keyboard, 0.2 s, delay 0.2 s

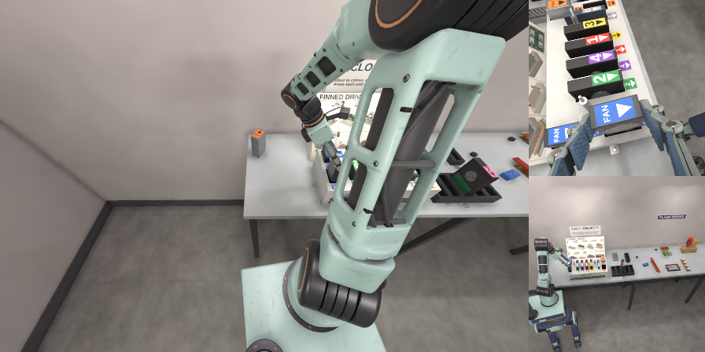R 249 483 449, 58 81 -7, 1 -9 -100, 65. Base. Head -9 53. Camera 689, 0 79 61, 100 0 0

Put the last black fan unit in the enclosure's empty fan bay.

> f8 i1 x9
